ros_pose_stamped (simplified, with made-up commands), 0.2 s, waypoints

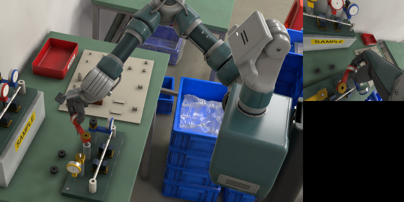R 542 -51 177, -4 5 -100, 76 -65 -6, 11, tips 15 35 124, 23 61 125, 6 61 125, -10 43 56, -22 42 51. Base. Camera 115 884 1183, 16 -73 -67, -95 -29 10
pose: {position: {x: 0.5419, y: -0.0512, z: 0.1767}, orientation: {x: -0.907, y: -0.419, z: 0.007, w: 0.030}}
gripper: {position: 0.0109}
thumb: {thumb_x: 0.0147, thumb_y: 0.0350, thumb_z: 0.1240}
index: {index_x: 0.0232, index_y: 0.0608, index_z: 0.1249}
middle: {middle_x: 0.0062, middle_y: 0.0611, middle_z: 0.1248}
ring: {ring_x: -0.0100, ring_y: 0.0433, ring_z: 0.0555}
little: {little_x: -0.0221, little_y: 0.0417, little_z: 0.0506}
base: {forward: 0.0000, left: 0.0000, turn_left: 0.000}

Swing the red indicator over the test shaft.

pose: {position: {x: 0.5106, y: -0.0631, z: 0.1779}, orientation: {x: -0.995, y: -0.097, z: 0.000, w: 0.032}}
gripper: {position: 0.0000}
thumb: {thumb_x: 0.0151, thumb_y: 0.0459, thumb_z: 0.1209}
index: {index_x: 0.0224, index_y: 0.0556, index_z: 0.1233}
middle: {middle_x: 0.0059, middle_y: 0.0568, middle_z: 0.1227}
ring: {ring_x: -0.0101, ring_y: 0.0436, ring_z: 0.0554}
little: {little_x: -0.0218, little_y: 0.0421, little_z: 0.0506}
base: {forward: -0.0001, left: -0.0007, turn_left: 0.000}
